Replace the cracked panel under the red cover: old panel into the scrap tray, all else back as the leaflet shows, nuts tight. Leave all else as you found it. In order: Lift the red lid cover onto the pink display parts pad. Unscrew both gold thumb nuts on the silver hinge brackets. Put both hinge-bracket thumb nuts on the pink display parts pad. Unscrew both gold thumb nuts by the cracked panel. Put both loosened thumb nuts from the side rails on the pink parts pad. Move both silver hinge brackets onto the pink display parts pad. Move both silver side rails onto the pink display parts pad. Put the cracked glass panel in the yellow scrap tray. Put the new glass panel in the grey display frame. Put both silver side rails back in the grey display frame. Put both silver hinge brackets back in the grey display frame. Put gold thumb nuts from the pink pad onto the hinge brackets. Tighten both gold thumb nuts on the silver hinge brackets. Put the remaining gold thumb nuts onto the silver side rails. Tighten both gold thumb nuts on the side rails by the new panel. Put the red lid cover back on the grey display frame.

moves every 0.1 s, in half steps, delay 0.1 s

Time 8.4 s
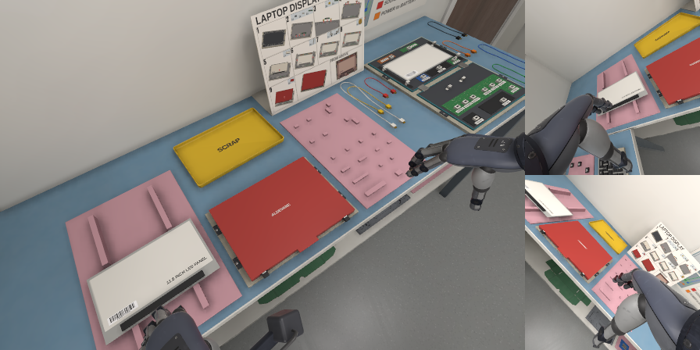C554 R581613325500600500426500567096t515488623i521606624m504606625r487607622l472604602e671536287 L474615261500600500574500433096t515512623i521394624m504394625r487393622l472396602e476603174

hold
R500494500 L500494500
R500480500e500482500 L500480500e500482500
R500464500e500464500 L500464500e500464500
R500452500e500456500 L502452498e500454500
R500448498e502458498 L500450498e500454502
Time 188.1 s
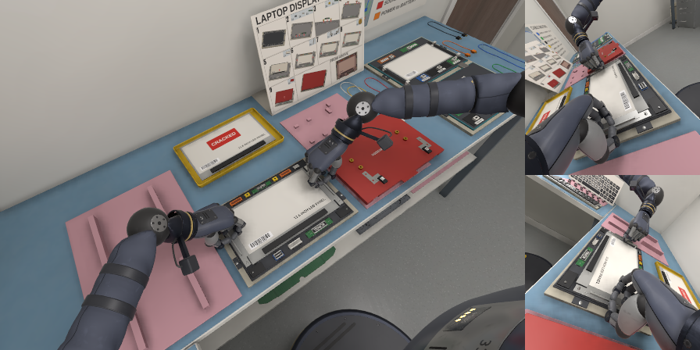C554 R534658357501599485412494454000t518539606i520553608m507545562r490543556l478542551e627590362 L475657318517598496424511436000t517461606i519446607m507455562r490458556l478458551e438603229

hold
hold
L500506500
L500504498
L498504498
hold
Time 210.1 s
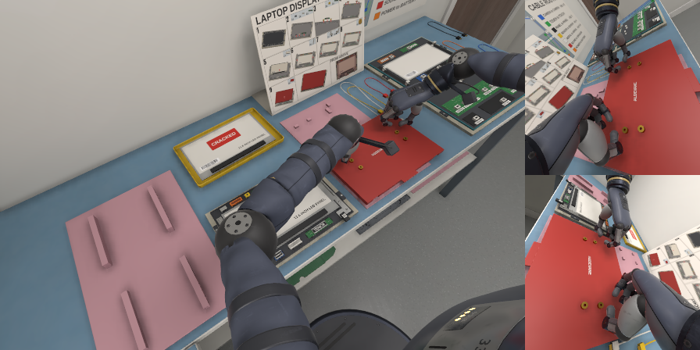C554 R592653405494600499400494494009t518530607i518564608m506543574r490540566l479540559e659583347 L554653379503600505456506410008t518470606i518436607m507457574r490459566l478461559e491599294

L498502500
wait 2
R500500500
hold
R500500498 L502500498
R504504492 L506504490
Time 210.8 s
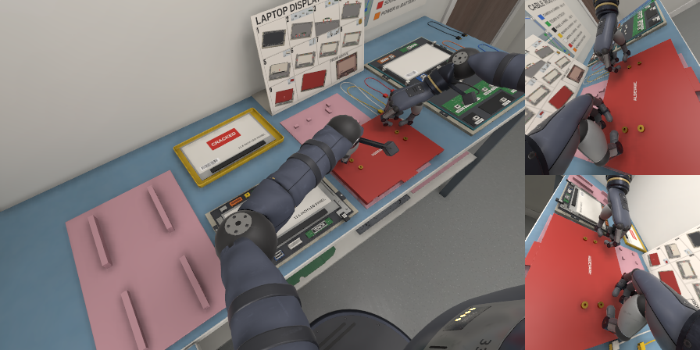C554 R593653405494600500400494494009t518530607i518564608m506543574r490540566l479540559e659583347 L554653379503600505456506410008t518470606i518436607m507457574r490459566l478461559e491599294

R509508486 L511508483
R509512486 L511512483
R508516490 L507514488
R504516494500498500500 L504516494
R500514498 L500514500
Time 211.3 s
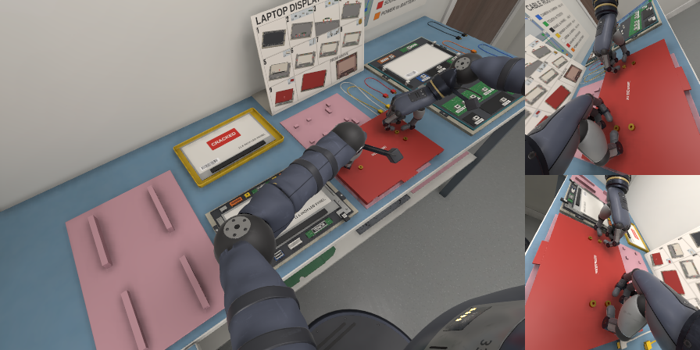C554 R594655403494600500400494494009t518530607i518564608m506543574r490540566l479540559e661583345 L556655376503600505456506410008t518470606i518436607m507457574r490459566l478461559e490601293

R500510500 L500510500e502498502
R500508500 L502506500
hold
L500502498
hold
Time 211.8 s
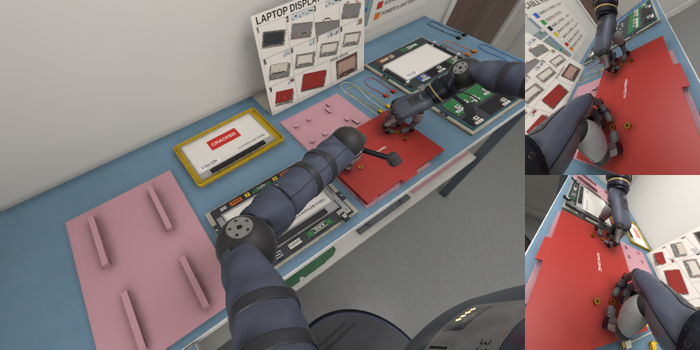C554 R595658402494600500400494493009t518530606i518564608m506543574r490540566l479540559e661584346 L556658376503600505456506410008t518470606i518436607m507457574r490459566l478461559e491601293

L498500500
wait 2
Rt500505500i501494499 Lt499495500i500504500
hold
Ri500495500 Lt500496500i500505500
Ri500495500 Lt500498500i500505500
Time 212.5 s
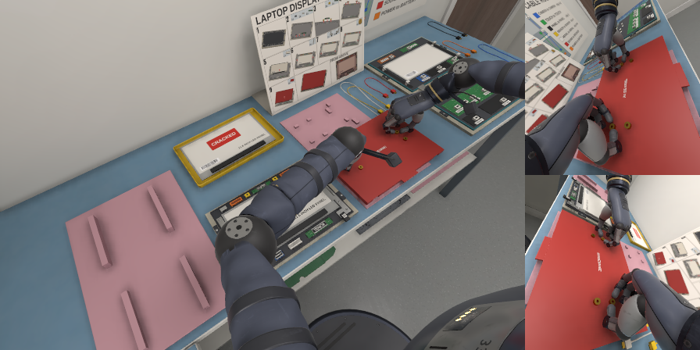C554 R595658402494600500400494493003t518533606i519560608m506543574r490540566l479540559e661584346 L556658376503600505456506410003t517466606i518439608m507457574r490459566l478461559e490601293

hold
Rt500498500i500499499 Lt500501500i500501500
Rt500501499i500498498m500500499r500500498l500500499 Lt500500499i500502499
Rt501504497i501496497m500500497r500500497l500500497 Lt501497497i501504497m500500497r500500497l501499498
Rt501505497i501495497 Lt501495497i501506497
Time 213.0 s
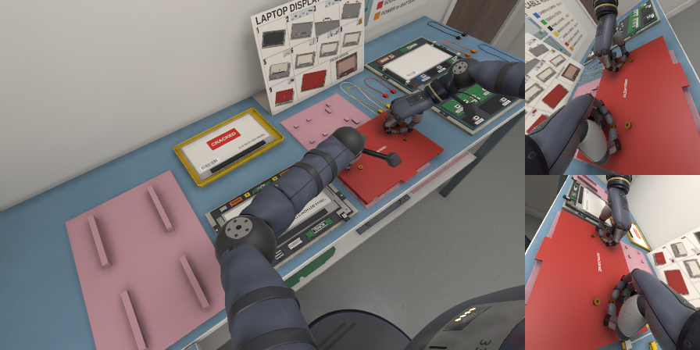C554 R594658402494600500400494493001t518534606i518557608m506543574r490540566l479540559e661584346 L556658376503600505456506410001t517466606i518442608m507457574r490459566l478461559e490601293

Rt500506498i501494498m500500497r500500497 Li501505497m500500497r500500497l501499497
R500498500t500506498i501493498m500500497r500500497l501501498 L500498500t500494498i501507497m500500497r500500497
R500496500m500500497l501501498 L500496500m500500497l500500498
R500492500m500500497r500500497l501501498 L500492500m500500497r500500497l500500498
R500490500m500500497l500500498 L500490500t500493497m500500497r500500497l500500498
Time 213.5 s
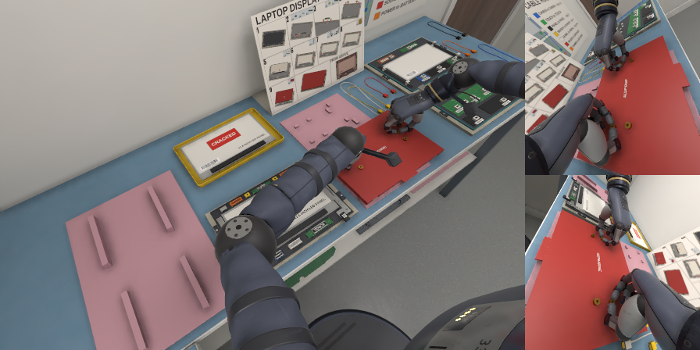C554 R594658402494600500400494493000t518534606i519556608m507544570r490540562l479540556e661584346 L556658376503600505456506410000t518465606i519443607m507457570r490459562l479460556e490601293

R500488500i501494496m500500497r500501497l500500498 L500488500
R500486498 L500486498t501493497m500500497r500499497l500499498
R498484498m500500497r500501498l500501498 L500484498
R498482500 L500484500
R500486500m500501498r500501498 L500486500m500499498r500499499l500499498
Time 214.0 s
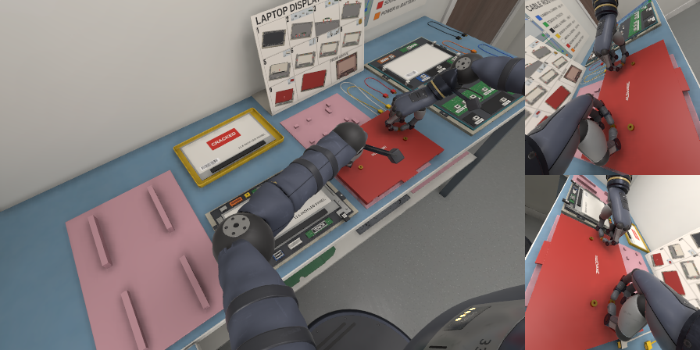C554 R594655402494600500400494493000t518534606i519556608m507544565r490541558l479541552e662583345 L556654376503600505456506410000t518465606i518443608m507457565r490459557l478459553e490600293

hold
R500498500
Rr499501499 Lm500499499r499499499
hold
R494494492500494500500e498490504 L492494490500498500500
R483482481500484500500e494490506 L477482475500492500500
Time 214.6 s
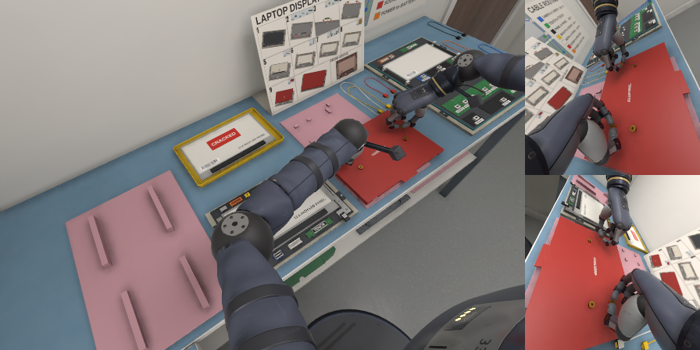C554 R594653402494600500400494493001t518534606i519556608m507545563r490542556l478542551e662582345 L556653376503600505456506410001t518465606i518443608m507455563r490457556l478458551e489599293

R468478463500472500500 L454480456500488500500
R453490444500460500500 L435490437500484500500
R445498436500452500500 L424498425500480500500e414502450
R443500435500448500500 L422500421500478500500
R445498436500448500500 L422500421498478500500
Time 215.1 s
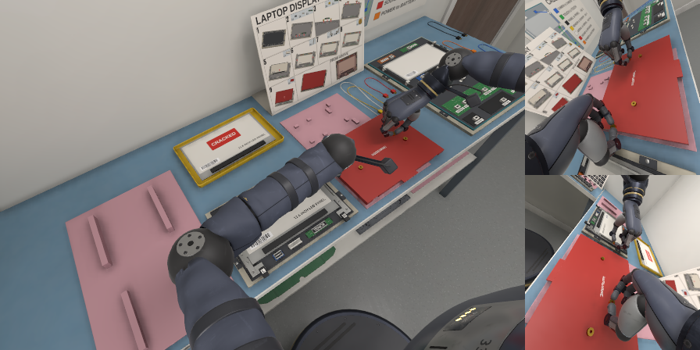C554 R586650393494600498405494469001t518534606i519556608m507545563r490542556l478542551e659582348 L545650365502600506466506406001t518465606i518443608m507455563r490457556l478458551e472599285

R445500434500448500500 L424502421498478500500
R443500435498448500500 L422502421498478500500
R443500435498448498500 L422502419498478500500e439500427
R443500435500448500500 L422502419498478500500e440494423
R445498434500448500500e441504529 L422502419498480500500
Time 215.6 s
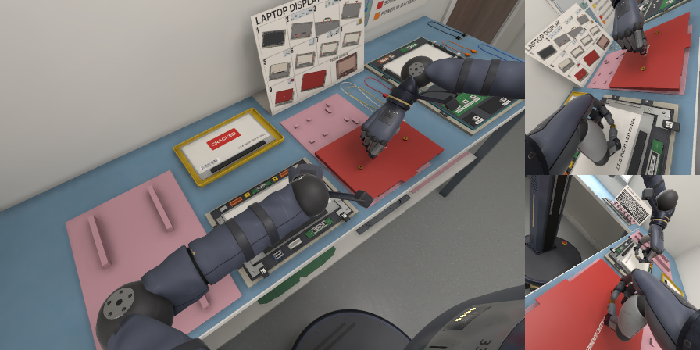C554 R569650373496600495435494424001t518534606i519556608m507545563r490542556l478542551e648585355 L522650342501600507489507401001t518465606i518443608m507455563r490457556l478458551e453601266

R445498434500448500500e433504529 L422502421498480500500
R443498435500448500500e425510527 L422500421498478500500
R443500435498448500500e423510524 L422502421498478500500
R443500435498448500500 L422500421498478502500
R447502436500450500500 L424502423498480502500
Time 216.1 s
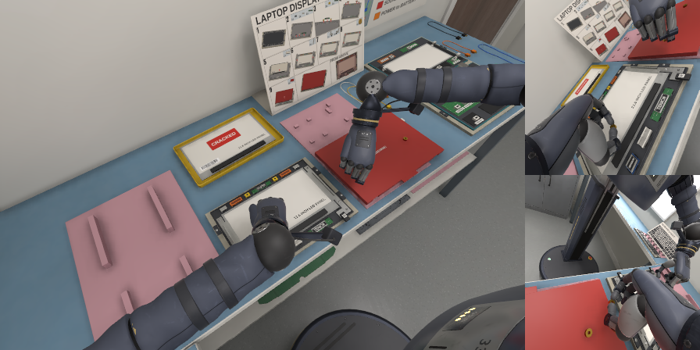C554 R554650355499600494480494402001t518534606i519556608m507545563r490542556l478542551e629587362 L500650320500600507509507401001t518465606i518443608m507455563r490457556l478458551e439599241

R451506440500454500500 L431508429498480500500
R462516456500466500500 L447518446500484500500
R479530477500482500500 L473532471
R494530492500494500500e484510499 L492530490498498500500
R500516500e494500500 L500514500
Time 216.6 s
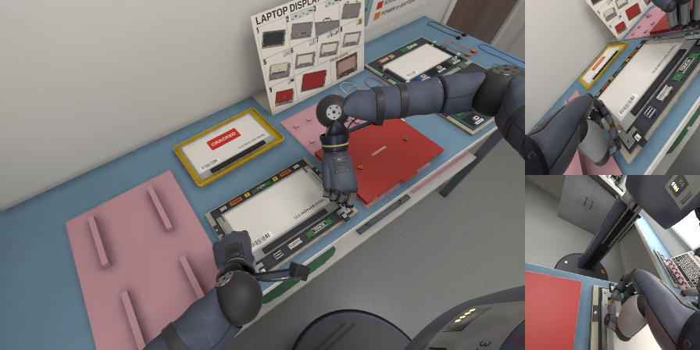C554 R543653342501600494516494401001t518534606i519556608m507545563r490542556l478542551e610591365 L484654304499600507524507403001t518465606i518443608m507455563r490457556l478458551e436598218

hold
hold
hold
hold
hold
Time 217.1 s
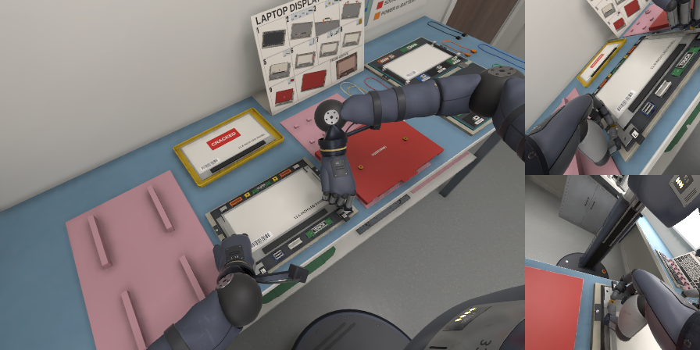C554 R542655342501600494516494402001t518534606i519556608m507545563r490542556l478542551e610591365 L484655304499600506524506403001t518465606i518443608m507455563r490457556l478458551e436599218

L500502500
hold
L500500500
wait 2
Rt501507496
R500502498
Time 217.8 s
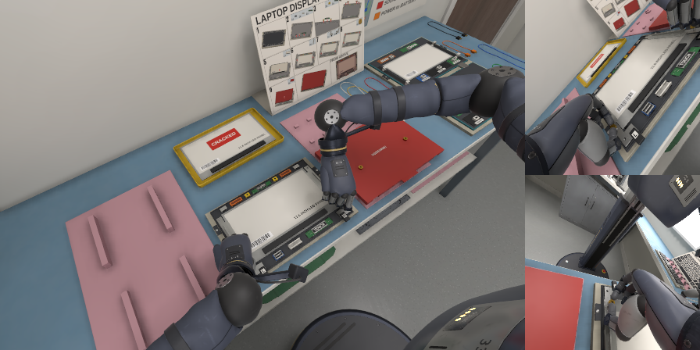C554 R542655342501600494516494402001t518534606i519556608m507545563r490542556l478542551e610591365 L484656304499600506524506403001t518465606i518443608m507455563r490457556l478458551e436599218

R500504498500498500500 L500502500
R502504500 L500504500
R502504500 L500504500
R500504500 L500504500t500494498i501508496
R500504500 L500504500
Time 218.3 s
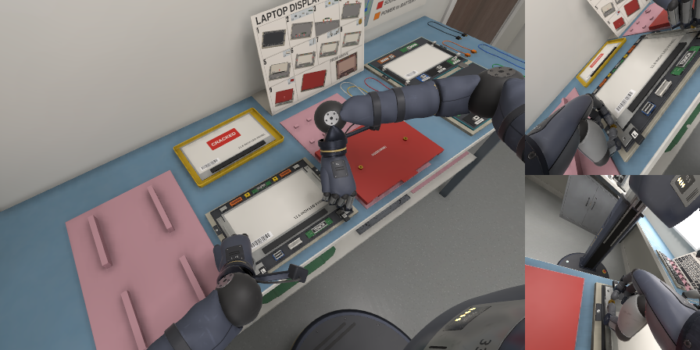C554 R543656342501600494517494402001t518534606i519556608m507545563r490542556l478542551e610592365 L484656304499600506524506403001t518465606i518443608m507455563r490457556l478458551e436599218

R500504500 L500504500
R500504500 L500504500
R500504500
hold
hold
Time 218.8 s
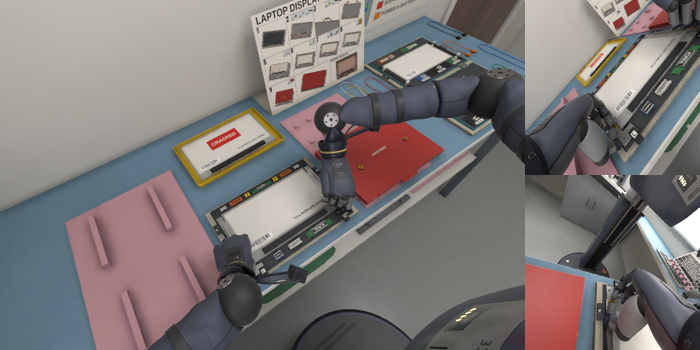C554 R543657342501600494517494402001t518534606i519556608m507545563r490542556l478542551e609592365 L484657304499600506524506403001t517465606i519444608m507455563r490457556l478458551e436599218

R498502500500540500500 L502506500500540500500e493472480
R498502502500580500500 L502508500498580500500
R500502502500582500500 L502506500500582500500
R500502502500568500500 L502506500500568498500e490450502
R500502502500562500500e560490489 L502506500500560498500
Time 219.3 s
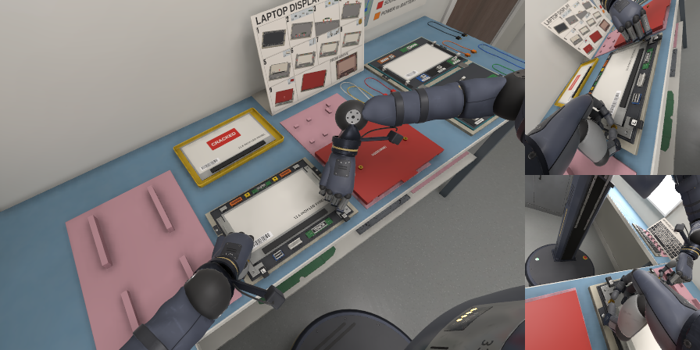C554 R542657342498600495469494405001t518535606i519556608m507545563r490542556l478542551e621593363 L484657305501600505475506403001t517465606i518444608m507455563r490457556l478458551e434591214

R500502502498560502500 L502506500500558500500
R500502502498556502500 L500506500500556500500
R500500500500556500500 L500506500500556500500
R500502500500556500500 L500506500500556500500e503522522
R500502502500558500500 L500506500500558500500e505544518
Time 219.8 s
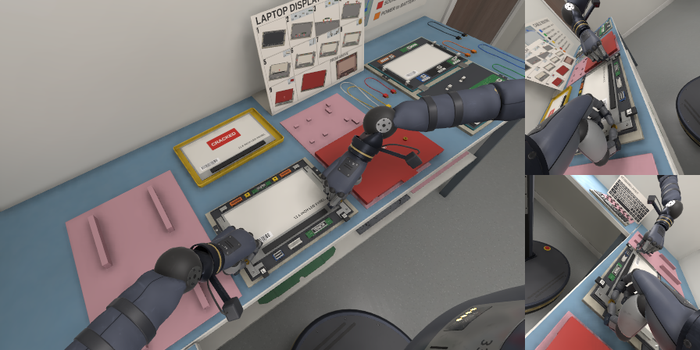C554 R542657343496600496427494431001t518535606i519556608m507545563r490542556l478542551e636590360 L485657305504600504433505426001t517465606i519444608m507455563r490457556l478458551e433582220

R502502502500560500500 L502506500500562498500e507548526
R502502500500564500500 L502504500500564498500
R502502500500566500500e529512483 L502504500500566498500
R502502498500566500500e527536479 L502506500500568500500
R502502498500566500500e521554475 L502504500500568500500
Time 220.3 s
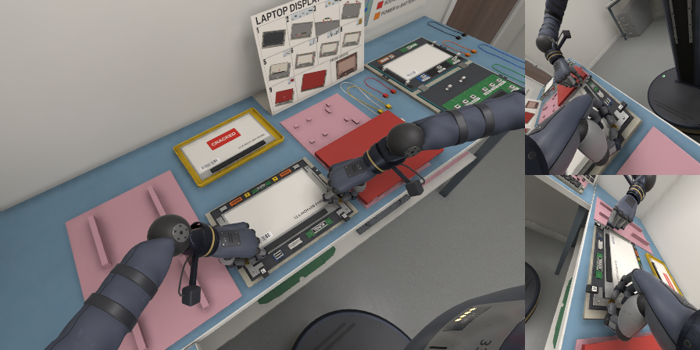C554 R543657343494600499401494488001t517535606i519556608m507545563r490542556l478542551e645589356 L485657305506600501402506481001t518465606i518444608m507455563r490457556l478458551e435591229

R500502498500570500500e511566475 L502504498500572500500
R502504498500582498500e493582476 L502506498500584500500
R502502500500588500500 L500506498498588500500
R500500500502560502500 L500504500498558500500
R498500500502524500500
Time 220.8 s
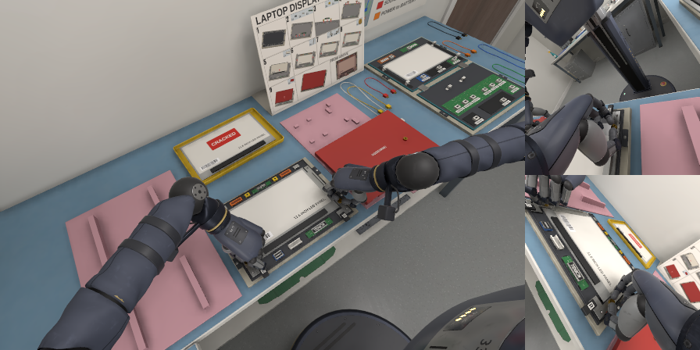C554 R543657344495600503417494555001t517535605i518557608m507545563r490542556l478542551e646606350 L486657304506600497413506550001t518465606i518444608m507455563r490457556l478458551e440592248

hold
hold
R500500500500500500500t501504498i501495497 L498504500500502500500t500495498i501506496
R500500500500496500500t500501499i500498499 L498504500500498500500t500498500i500502499
R500500500500462498500t500499500i500501500 L498502502500464500500t500501500i500499500
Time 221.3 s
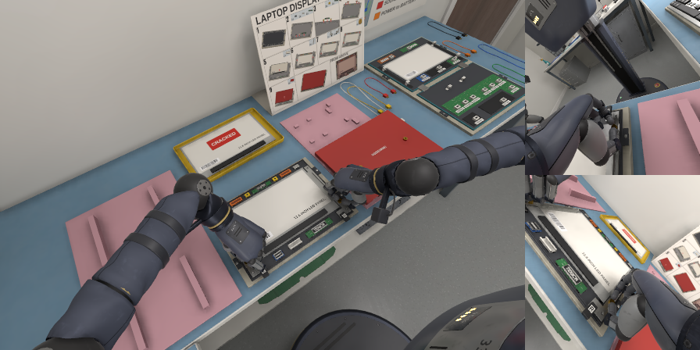C554 R543657344495600504420493559001t518535606i518557608m507545563r490542556l478542551e644609350 L486657304505600497416506553001t518465606i518444608m507455563r490457556l478458551e441592251

R500500498500424498500t500498500i500502500 L496502502500426500500t500503500i500498500e475496433
R498498500500416500500t500497500i500503500e523434513 L496500500500416500500t500504501i500497500
R498496502500424500500t500498500 L496498500500422500500t500503500
R498496504500430502500i500502500m500500501r500500501 L498498500500426500500t500501500i499497500m500500501r500500501l500500501
R500498502498430502500t500500501m500499505r500498503l500498504 L500500500502430500500t500499500m500501505r500502504l500502504
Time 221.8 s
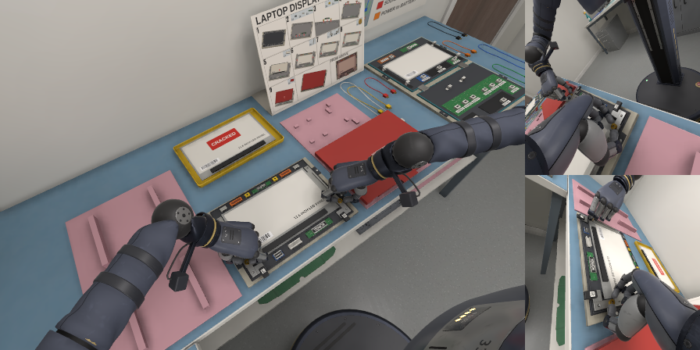C554 R543657343495600501400495506005t517532605i518560608m507545563r490542556l478542551e648597352 L485657305506600500400506499005t518468607i518441608m507455563r490457556l478458551e436591236

R498498502498430500500m500498507r500498506l500499503 L500500498502430500500m500502507r500501503l500501503e489484434
R498500500500430500500m500499507r500499504l501498506 L498500498502430500500m500502508r500502506l501502505
R498498498500432502500m500500506r500500503l501499504 L496500498500432500500m499500506l500500503e494472456
R498498498498434500500r500500502l501499504 L498500498500436498500m499500505r500500504
R498500498500436500500m500501503r500500502 L500498498502438500500m500500502r500500502l500500502
